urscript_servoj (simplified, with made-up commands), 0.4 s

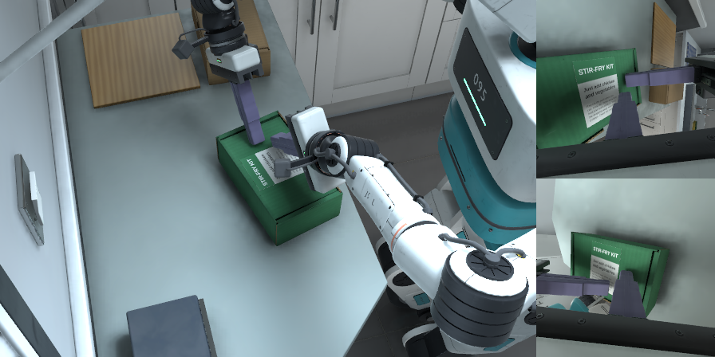R joints 98 41 -94 84 -53 80 -161, 479 -111 1004, -19 50 -84, 31 -79 -54, 0. L joints 114 29 -115 118 77 -23 124, 440 -84 1016, 28 -71 -64, 24 -60 76, 0. Torso joints 351. Base. Camera 577 657 1931, -9 -58 -81, -99 15 0
right: servoj([1.7188, 0.7137, -1.6476, 1.4613, -0.9327, 1.3963, -2.8083])
right: rq_move(255)
left: servoj([1.9968, 0.5085, -2.0096, 2.0587, 1.3465, -0.3940, 2.1558])
left: rq_move(255)
set_torso([0.351])
set_base([0.000, 0.000, 0.0000])

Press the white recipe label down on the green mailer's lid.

right: servoj([1.7141, 0.7077, -1.6539, 1.4595, -0.9391, 1.3939, -2.8057])
left: servoj([1.9663, 0.5663, -2.0258, 2.1065, 1.2635, -0.3906, 2.1828])
set_torso([0.350])
set_base([0.000, 0.000, 0.0001])
